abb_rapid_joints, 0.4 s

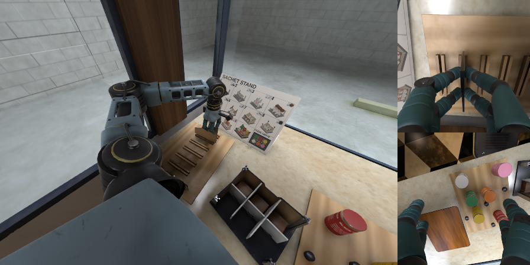R joints 9 121 16 117 -50 96 121, 343 -328 334, 0 0 -100, 0 100 0, 112, tips 19 -66 131, 19 66 131, -19 66 131, -19 -66 131. L joints 70 83 -73 104 -93 88 -139, 423 423 108, -1 0 -100, -94 -34 1, 0, tips 19 6 131, 19 -8 131, -19 -8 131, -19 6 130. Torso joints 625. Base. Head 55 45. Camera 99 68 567, 40 58 -71, 82 -57 0
T_ROB_R: MoveAbsJ [9.5,121.4,15.5,117.3,-50.4,96.0,121.2], vmax, fine, tool0;
T_ROB_R: g_MoveTo 111.7;
T_ROB_R: Set_thumb [18.6,-65.9,131.2];
T_ROB_R: Set_index [18.6,65.7,131.2];
T_ROB_R: Set_middle [-18.6,65.7,131.2];
T_ROB_R: Set_ring [-18.6,-65.7,131.2];
T_ROB_L: MoveAbsJ [70.4,83.1,-73.0,104.3,-92.6,88.4,-139.3], vmax, fine, tool0;
T_ROB_L: g_MoveTo 0.0;
T_ROB_L: Set_thumb [18.6,5.6,130.6];
T_ROB_L: Set_index [18.6,-8.1,130.9];
T_ROB_L: Set_middle [-18.6,-7.7,131.0];
T_ROB_L: Set_ring [-18.6,6.1,130.5];
Set_torso [624.8];
Set_base [0.0,0.0,0.0];
Set_head [55.0,45.0];

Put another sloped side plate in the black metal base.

T_ROB_R: MoveAbsJ [9.4,121.4,15.5,117.4,-50.5,95.9,121.2], vmax, fine, tool0;
T_ROB_L: MoveAbsJ [81.5,76.3,-72.7,115.9,-87.6,99.0,-105.3], vmax, fine, tool0;
T_ROB_L: Set_thumb [18.6,-14.6,119.0];
T_ROB_L: Set_index [18.6,22.1,111.1];
T_ROB_L: Set_middle [-18.6,22.4,111.5];
T_ROB_L: Set_ring [-18.6,-21.1,112.1];
Set_base [0.0,-0.1,0.0];
